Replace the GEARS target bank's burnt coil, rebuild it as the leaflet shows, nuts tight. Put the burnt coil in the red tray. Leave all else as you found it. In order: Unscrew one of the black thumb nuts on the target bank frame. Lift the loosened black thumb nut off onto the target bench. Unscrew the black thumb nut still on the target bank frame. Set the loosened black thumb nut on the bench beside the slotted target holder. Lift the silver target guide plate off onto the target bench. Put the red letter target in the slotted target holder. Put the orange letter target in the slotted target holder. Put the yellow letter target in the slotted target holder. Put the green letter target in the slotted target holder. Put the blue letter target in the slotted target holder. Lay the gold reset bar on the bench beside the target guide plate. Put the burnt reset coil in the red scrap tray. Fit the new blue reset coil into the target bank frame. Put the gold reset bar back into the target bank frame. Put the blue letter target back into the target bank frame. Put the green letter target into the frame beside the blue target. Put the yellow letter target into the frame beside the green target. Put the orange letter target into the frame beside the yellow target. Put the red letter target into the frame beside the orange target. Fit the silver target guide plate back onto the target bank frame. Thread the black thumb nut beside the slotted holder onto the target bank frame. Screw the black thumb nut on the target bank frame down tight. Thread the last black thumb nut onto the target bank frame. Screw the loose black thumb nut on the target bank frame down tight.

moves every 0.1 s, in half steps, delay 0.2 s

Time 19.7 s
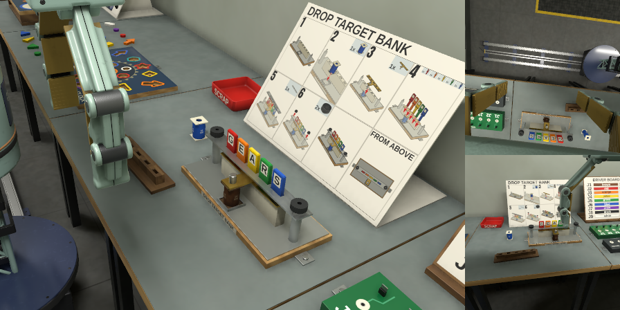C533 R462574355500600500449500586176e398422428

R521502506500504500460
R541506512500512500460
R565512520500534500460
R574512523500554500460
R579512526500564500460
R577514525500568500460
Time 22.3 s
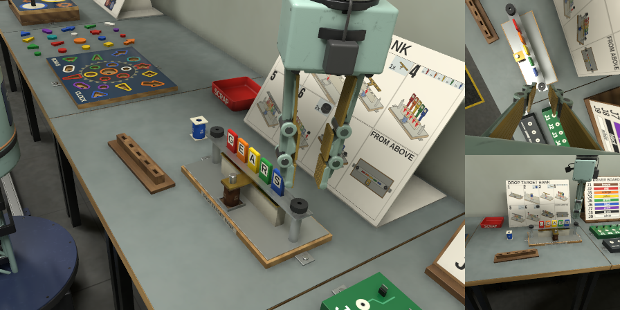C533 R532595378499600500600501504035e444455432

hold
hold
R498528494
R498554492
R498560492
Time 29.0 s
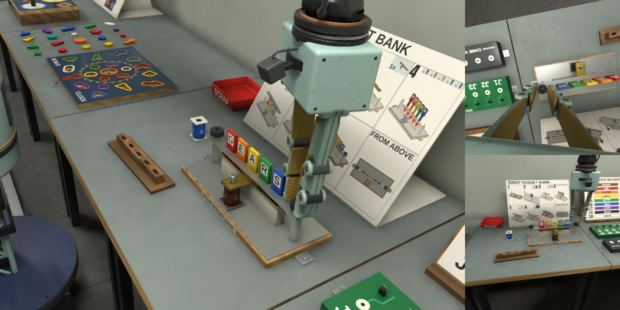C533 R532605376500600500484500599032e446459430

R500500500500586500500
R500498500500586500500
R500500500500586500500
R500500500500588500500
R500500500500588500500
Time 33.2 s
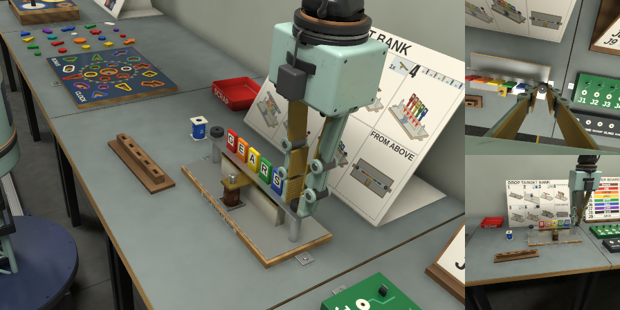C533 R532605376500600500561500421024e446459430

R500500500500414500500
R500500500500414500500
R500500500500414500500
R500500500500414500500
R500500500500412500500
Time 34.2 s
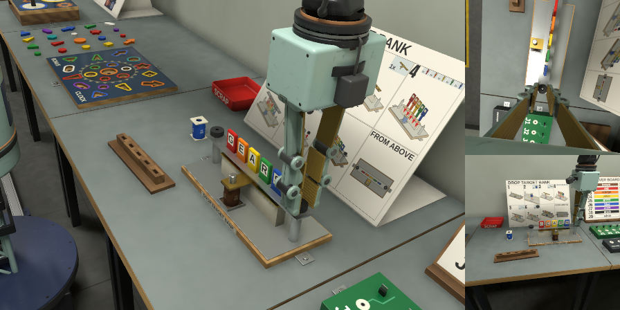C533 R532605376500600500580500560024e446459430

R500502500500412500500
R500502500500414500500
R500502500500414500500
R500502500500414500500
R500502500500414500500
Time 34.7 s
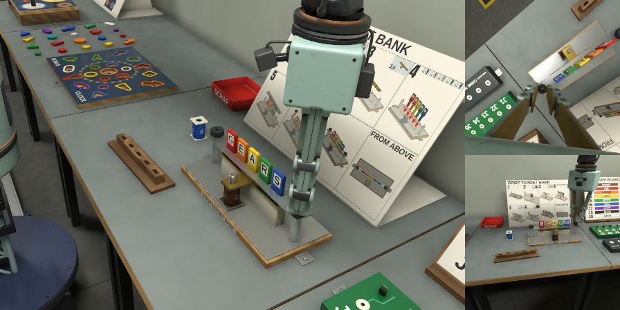C533 R532605376500600500515500599024e446459430

R500502500500414500500
R500502500500414500500
R500502500500414500500
R500502500500414500500
R500502500500414500500
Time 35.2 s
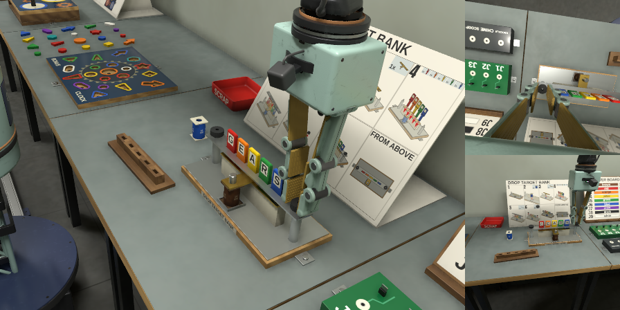C533 R532605376500600500441500581024e446459430

R500502500500414500500
R500502500500414500500
R500502500500414500500
R500502500500414500500
R500502500500414500500
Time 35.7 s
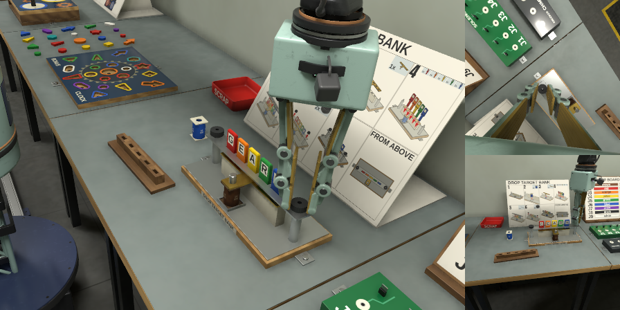C533 R532605376500600500401500517024e446459430

R500502500500414500500
R500502500500414500500
R500502500500424500500
R500502500500454500500
hold
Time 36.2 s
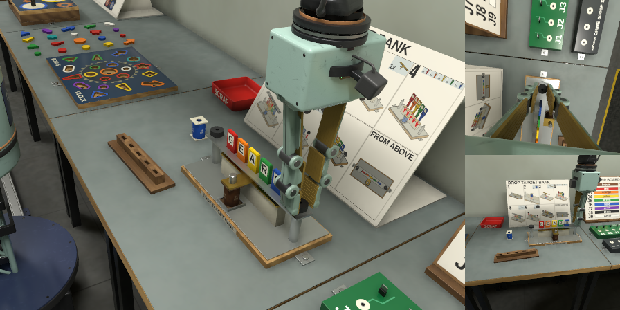C533 R532605376500600500418500443024e446459430

hold
R500502500500500500510
R500502500500500500507
hold
hold
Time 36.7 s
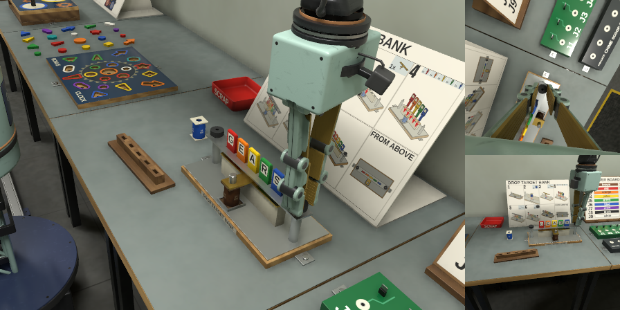C533 R532605376500600500431500427024e446459430

hold
hold
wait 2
R500500500500502500500
R500500500500526500500
R500500500500558500500
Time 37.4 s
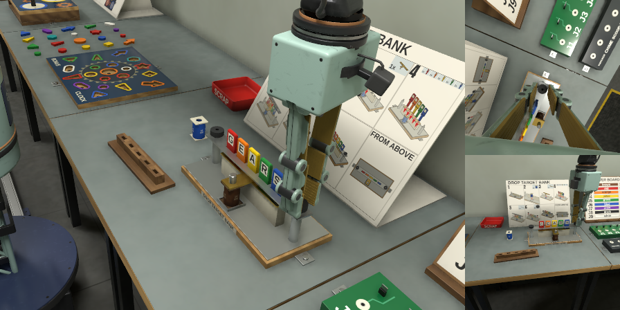C533 R532605376500600500431500428032e446459430

R500500500500580500500
R500500500500586500500
R502500499500588500500
R502500499500586500500
R500500500500586500500
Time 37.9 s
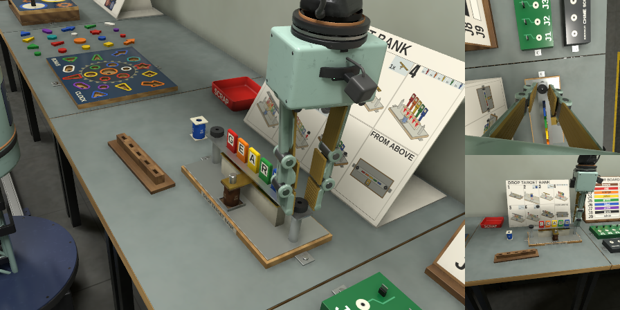C533 R532605376500600500403500477032e446459430

R500500500500586500500
R500498500500586500500
R500500500500586500500
R500500500500586500500
R500500500500586500500
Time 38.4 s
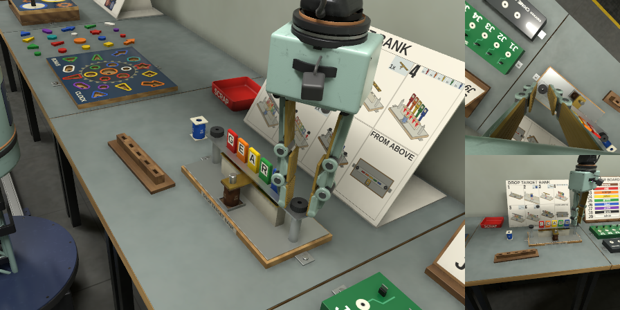C533 R532605376500600500415500552032e446459430

R500500500501586502500
R500500500501586502500
R500500500500586500500
R500500500500586500500
R500500500500586500500
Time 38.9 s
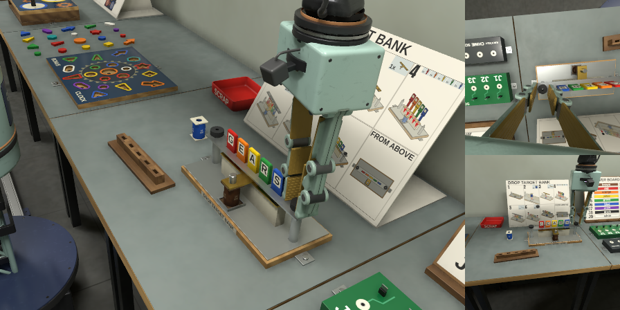C533 R532605376500600500475500597032e447459430

R500502500500588500500
R498500501500586500500
R500498500500586500500
R502500499500586500500
R500500500500586500500
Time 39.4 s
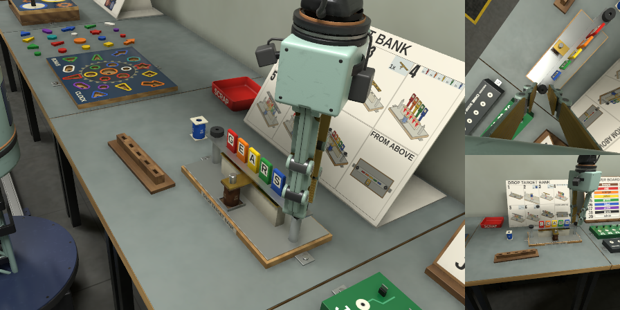C533 R532605376500600500550500587032e446459430

R500500500500586500500
R500500500500586500500
R500500500500586500500
R500500500500586500500
R500500500500586500500
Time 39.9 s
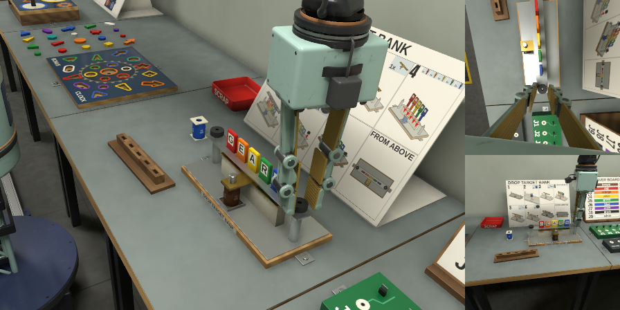C533 R532605376500600500596500527032e446459430

R500500500500586500500
R500500500500586500500
R500500500500586500500
R500502500500586500500
R500500500500586500500
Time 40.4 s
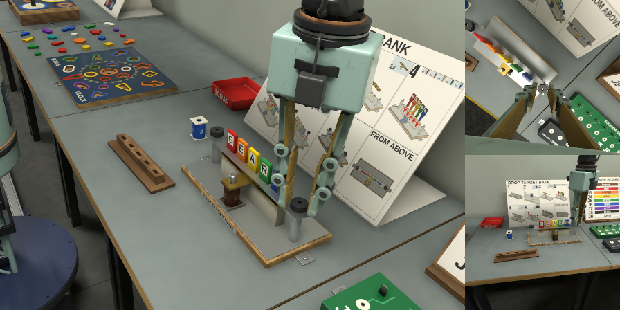C533 R532605376500600500587500451032e446459430

R500498500500586500500
R500500500500586500500
R500500500500586500500
R500500500500586500500
R500500500500586500500
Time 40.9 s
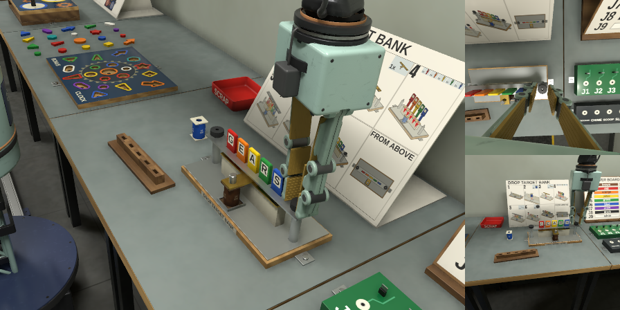C533 R532605376500600500528500404032e446459430

R500500500500582500500
R501500502500554500500
R500500500500522500500
R500500500
R500500500500500500468
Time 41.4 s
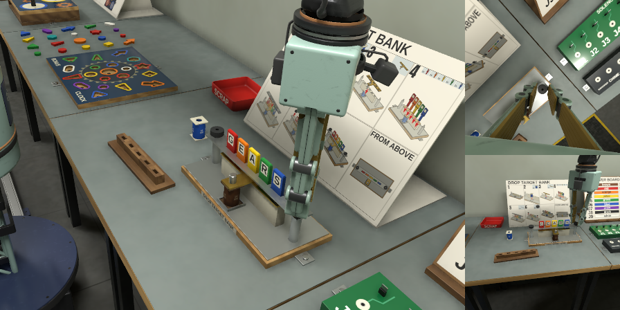C533 R532605376500600500466500406032e446459430

hold
hold
hold
hold
hold
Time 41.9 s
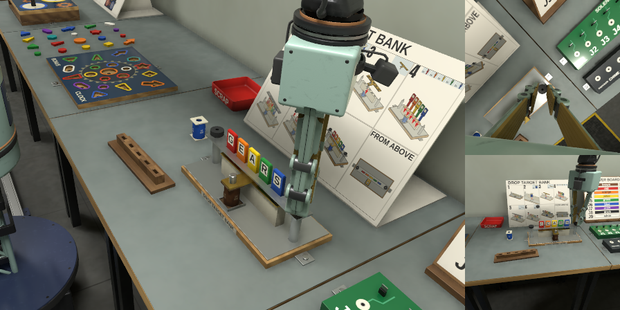C533 R532605376500600500466500406024e446459430

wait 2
R500500500500466500500
R500500500500430500500
R500500500500414500500
R500500500500414500500
R500500500500414500500
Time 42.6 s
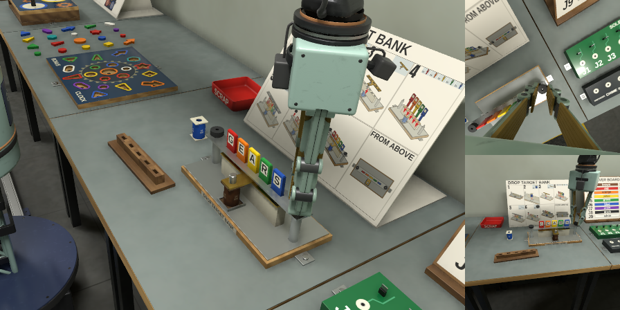C533 R532605376500600500497500400024e446459430

R500500500500414500500
R500500500500414500500
R500500500500414500500
R500500500500414500500
R500500500500414500500
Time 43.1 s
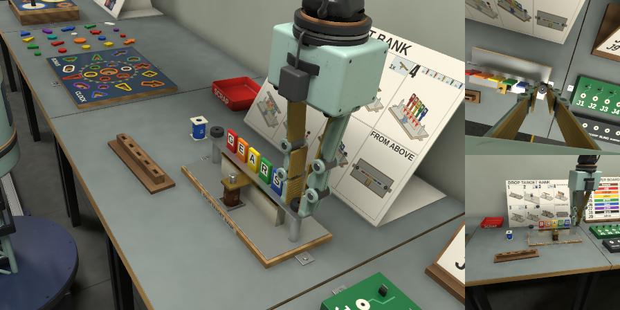C533 R532605376500600500567500426024e447459430

R500500500499412498500
R500500500499414498500
R500500500500414500500
R500500500500414500500
R500500500500414500500
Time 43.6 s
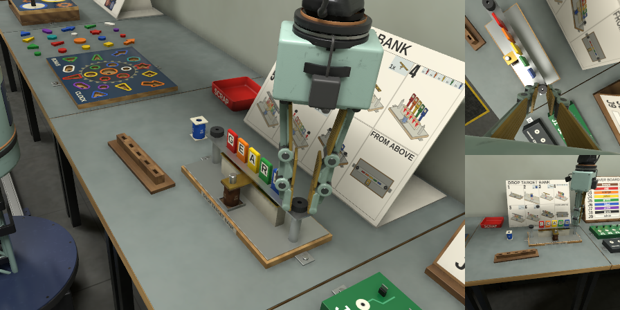C533 R532605376500600500600500494024e447459430

R500500500500414500500
R500500500500414500500
R500500500500414500500
R500500500500414500500
R500500500500412500500
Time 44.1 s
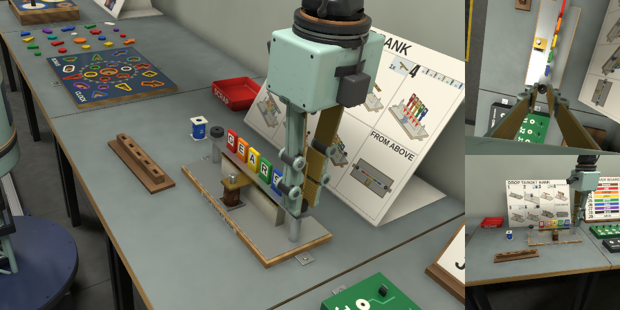C533 R532605376500600500575500566024e447459430

R500500500500412500500
R500500500500414500500
R500500500500414500500
R500500500500414500500
R500500500500414500500
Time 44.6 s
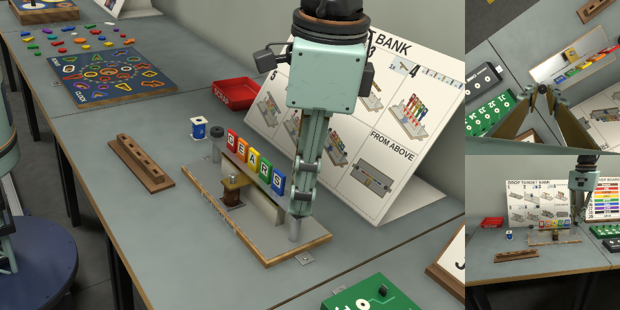C533 R532605376500600500508500600024e446459430

R500502500500414500500
R500502500500414500500
R500502500500414500500
R500502500498414501500
R500502500498414501500
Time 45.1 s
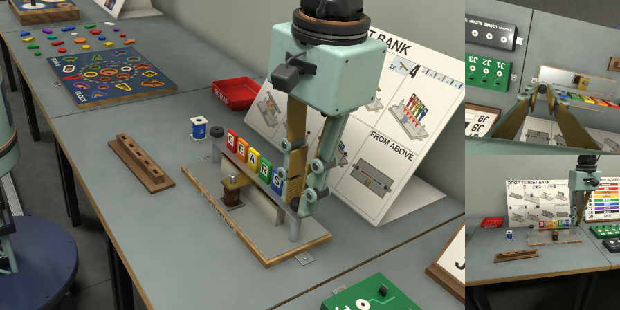C533 R532605376500600500435500576024e446459430

R500502500500412500500
R500502500500412500500
R500502500500414500500
R500502500500414500500
R500502500500414500500
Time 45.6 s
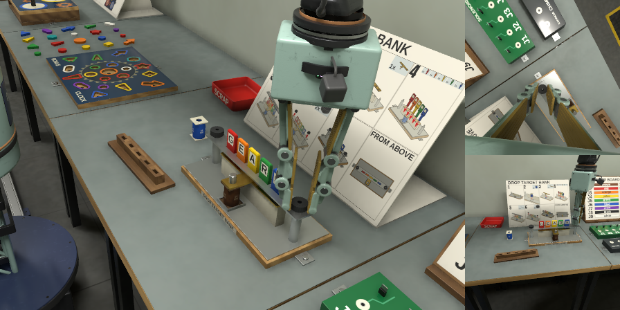C533 R532605376500600500400500509024e446459430

R500502500500414500500
R500502500500414500500
R500502500500424500500
R500502500500454500500
hold
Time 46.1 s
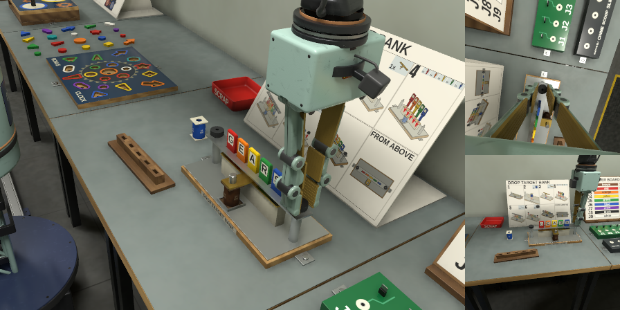C533 R532605376500600500422500437024e446459430

hold
R500502500500500500510
R500502500500500500508
hold
R500502500500502500500
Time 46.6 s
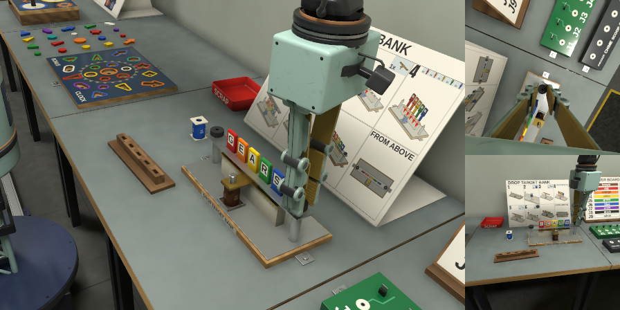C533 R532605376500600500431500427024e446459430

hold
R500498500500526500500
R500500500500558500500
R500500500500580500500
R500500500500588500500
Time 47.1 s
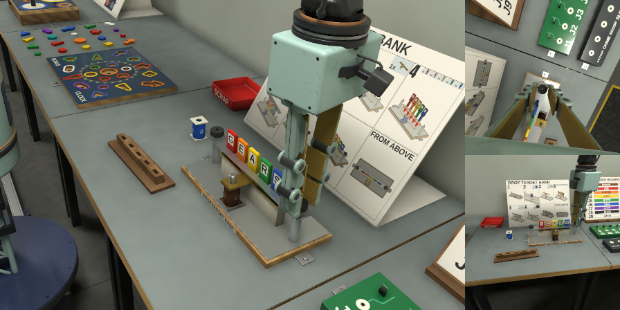C533 R532605376500600500423500436032e446459430

R500500500500588500500
R500500500500586500500
R500500500500586500500
R500500500500586500500
R500500500500586500500
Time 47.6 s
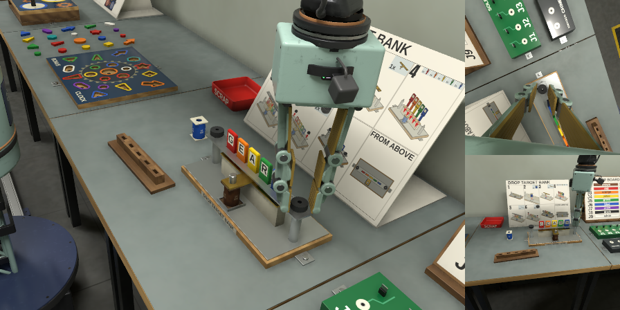C533 R532605376500600500400500508032e446459430

R500500500500586500500
R500500500500586500500
R500500500500586500500
R500500500500586500500
R500500500500586500500
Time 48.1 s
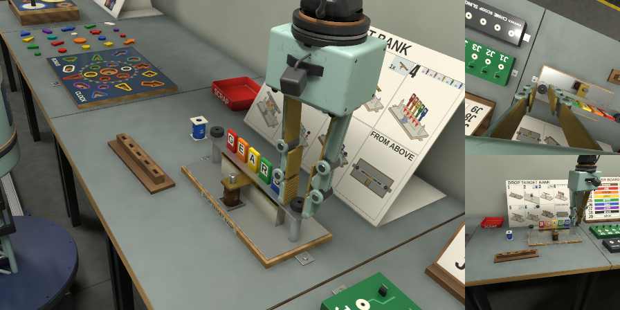C533 R532605376500600500435500576032e446459430

R500500500500586500500
R500500500500586500500
R500500500500586500500
R500500500500586500500
R500500500500586500500
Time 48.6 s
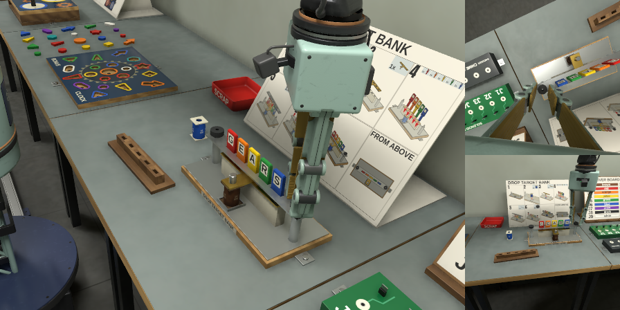C533 R532605376500600500506500600032e446459430

R500500500500586500500
R500500500500586500500
R500500500500586500500
R500500500500586500500
R500500500500586500500
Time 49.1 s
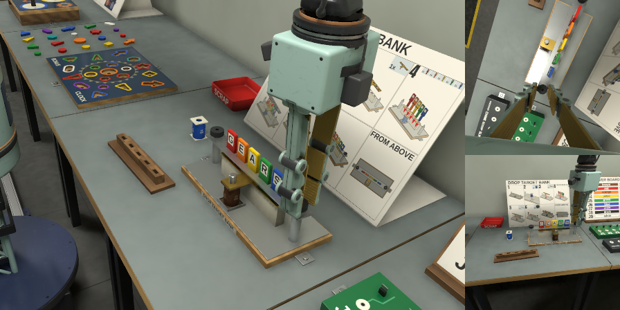C533 R532605376500600500574500567032e446459430

R502500499500586500500
R500500500500586500500
R500500500500586500500
R500500500500586500500
R500500500500586500500
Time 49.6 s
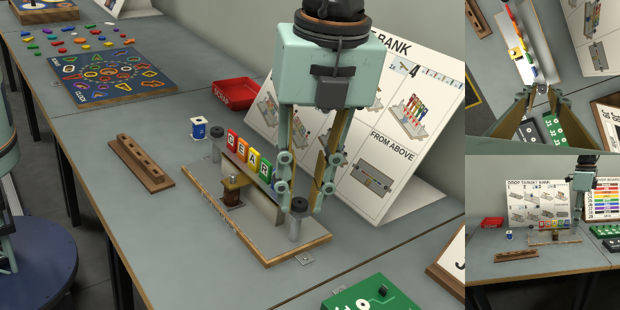C533 R532605376500600500600500496032e447459430

R500500500500586500500
R500500500499586498500
R500500500499586498500
R500500500500586500500
R500498500500586500500
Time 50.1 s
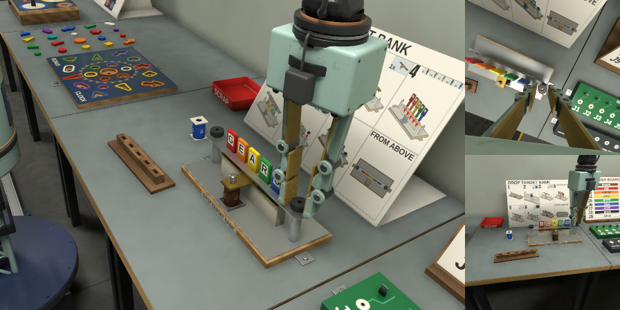C533 R532605376500600500568500427032e447459430

R500500500500586500500
R500500500500586500500
R500500500500586500500
R500500500500582500500
R500498500500554500500
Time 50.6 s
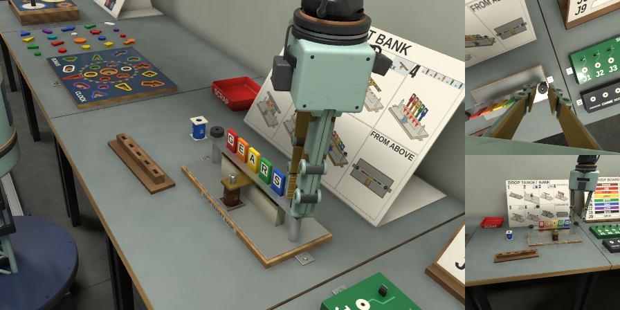C533 R532605376500600500497500400032e446459430

R500500500500522500500
hold
R500500500500498500468
hold
hold
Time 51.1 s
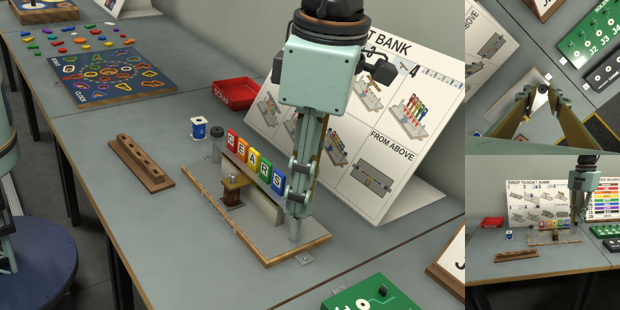C533 R532605376500600500466500406032e446459430

hold
hold
hold
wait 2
R500500500500466500500
R500500500500432500500
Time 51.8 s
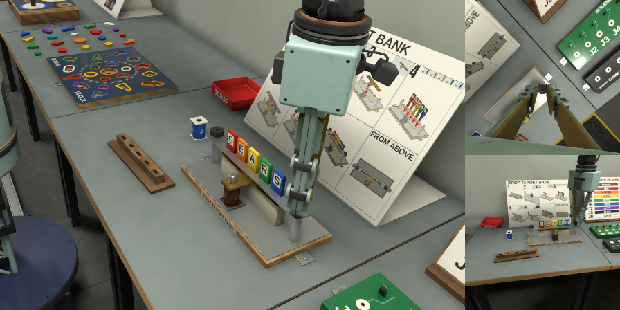C533 R532605376500600500466500406024e447459430

R500500500500414500500
R500500500500414500500
R500500500500414500500
R500500500500414500500
R500500500502414499500
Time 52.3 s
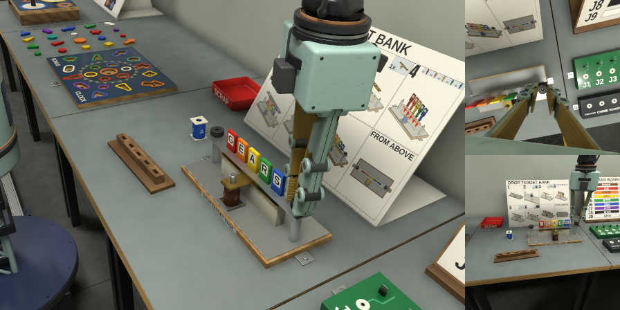C533 R532605376500600500527500404024e446459430

R500500500502414499500
R500500500500414500500
R500500500501414502500
R500500500501414502500
R500500500500414500500
